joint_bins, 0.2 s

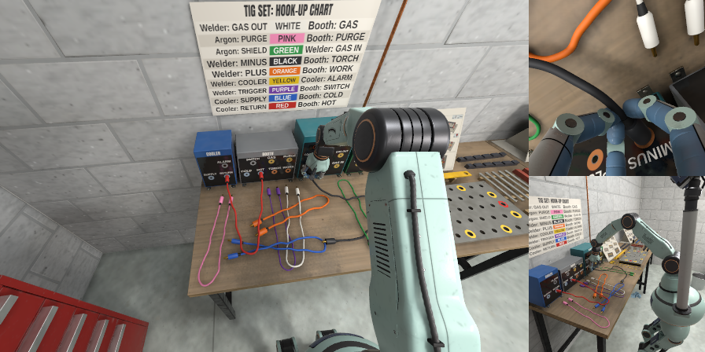R joints 9 41 82 4 39 -38, 616 -96 66, 21 -1 -98, 87 45 18, 2, tips 0 -2 145, 14 7 145, -8 3 143. Torso joints 283. Base. Head -8 46. Camera 53 199 685, 69 -10 -72, -14 -99 0

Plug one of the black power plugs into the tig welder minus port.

128 132 120 127 132 129 40 128 128 128 128 128 128 128 128 128 128 128 128 128 128 128
